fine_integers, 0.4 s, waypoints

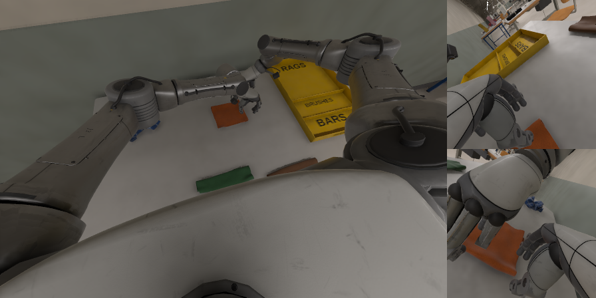R 664 -306 866, 1 9 -100, 9 99 9, 46, tips 14 20 134, 26 81 135, 7 82 135, -11 44 71. L 553 -297 865, 0 1 -100, 9 100 1, 46, tips 14 -20 134, 26 -82 135, 7 -82 135, -11 -43 71. Base. Camera 116 -23 1461, 41 -13 -90, -31 -95 0
66407,-30648,86583,1387,31245,1396,4581,1351,1965,13390,2551,8148,13518,681,8183,13492,-1082,4351,7120,55287,-29686,86535,-1420,-31369,-137,4577,1350,-1969,13408,2575,-8163,13510,659,-8169,13469,-1069,-4325,7087,0,0,0

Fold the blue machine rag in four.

66448,-30258,90157,1375,31265,1399,4568,1357,1982,13361,2527,8226,13484,677,8239,13492,-1082,4330,7135,55283,-29263,90109,-1423,-31396,11,4597,1334,-1981,13408,2577,-8148,13509,655,-8245,13461,-1071,-4324,7097,5,6,0
